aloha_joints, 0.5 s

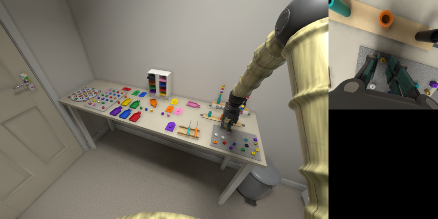R joints 128 2 -8 93 8 -36 1, 806 -310 838, 1 0 -100, -24 -97 0, 28. Torso joints 594. Camera 135 12 1455, 78 11 -62, 14 -99 0
[2.241, 0.037, -0.132, 1.618, 0.137, -0.623, 0.024, 0.25, 0.594]

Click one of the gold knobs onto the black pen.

[2.225, 0.040, -0.129, 1.616, 0.138, -0.608, 0.023, 0.25, 0.594]
